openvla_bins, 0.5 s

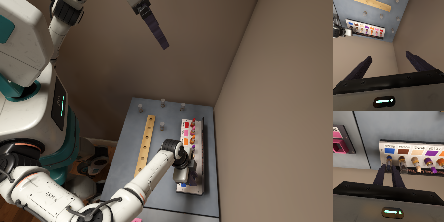R 117 291 754, 38 64 67, 22 -76 61, 24. L -25 -261 595, 44 44 78, -28 -76 59, 128. Base. Camera 858, 5 -62 -79

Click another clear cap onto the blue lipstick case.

128 122 119 128 128 128 1 128 128 128 128 128 128 255 128 128 128
